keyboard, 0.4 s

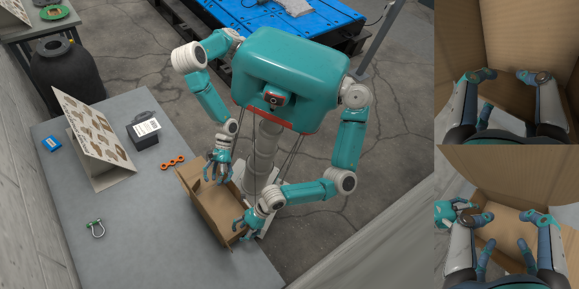R 42 959 538, -16 67 -72, -23 69 69, 59, tips 0 -36 123, 36 0 123, 0 37 123, -37 0 123. L 145 1058 368, -42 86 -28, 12 35 93, 46, tips 0 30 123, 30 0 123, 0 -29 123, -30 0 123. Base. Camera 1953, 4 80 60, 100 -5 0

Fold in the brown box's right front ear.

R> a19 w40 i3 e24 l13 L> x1
